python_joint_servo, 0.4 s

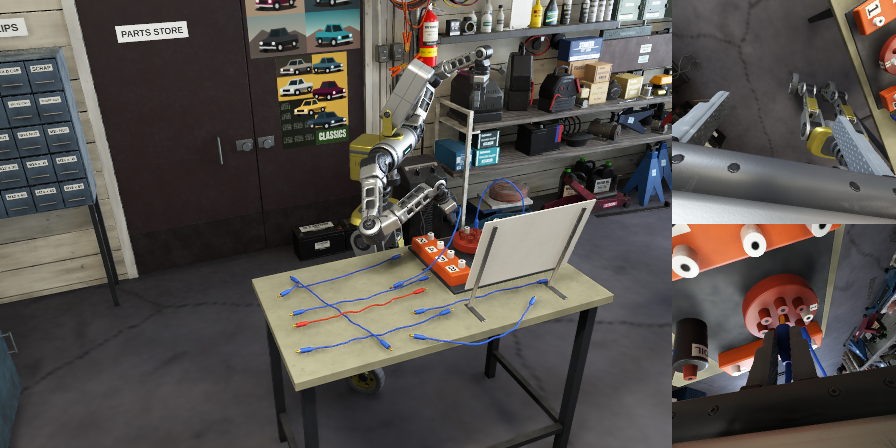R joints 25 56 -17 134 81 -87 8, 357 -176 194, 22 49 -84, -73 65 18, 14. L joints -4 133 34 84 135 -115 19, 325 360 520, 0 0 -100, 0 -100 0, 110. Torso joints 479. Base. Camera 787 -2089 1151, -39 80 -45, 91 42 -4
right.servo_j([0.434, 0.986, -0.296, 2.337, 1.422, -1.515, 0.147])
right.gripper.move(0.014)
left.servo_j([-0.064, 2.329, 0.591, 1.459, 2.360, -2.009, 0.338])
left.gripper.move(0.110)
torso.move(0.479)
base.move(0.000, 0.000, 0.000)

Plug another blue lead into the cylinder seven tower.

right.servo_j([0.573, 0.848, -0.491, 2.303, 1.243, -1.550, -0.006])
right.gripper.move(0.000)
left.servo_j([-0.065, 2.329, 0.590, 1.457, 2.360, -2.009, 0.337])
